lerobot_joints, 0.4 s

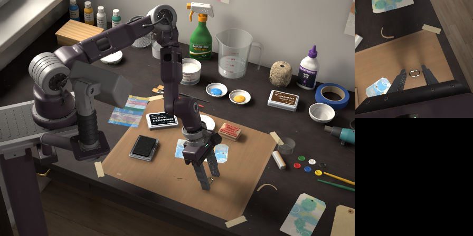R joints -16 78 -43 122 -44 -36 -79, 500 -185 16, 22 -27 -94, -78 -63 0, 49. Camera -18 -1192 1297, 28 68 -68, 94 -35 3
{"j1.pos": -15.9, "j2.pos": 77.9, "j3.pos": -42.7, "j4.pos": 121.5, "j5.pos": -44.4, "j6.pos": -36.0, "j7.pos": -79.1, "grip.pos": 45}

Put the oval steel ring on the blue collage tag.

{"j1.pos": -15.9, "j2.pos": 76.9, "j3.pos": -42.8, "j4.pos": 121.9, "j5.pos": -45.1, "j6.pos": -35.6, "j7.pos": -79.0, "grip.pos": 25}
